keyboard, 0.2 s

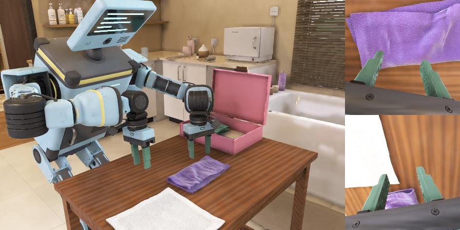R -113 447 865, 7 99 -8, -69 10 72, 46. L 92 487 1014, 3 100 -2, -89 2 -46, 61. Base. Camera 1287, -1 31 95, 100 3 0

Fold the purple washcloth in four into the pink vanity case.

L> a3 f12 s13 i1 q8 j1 z2
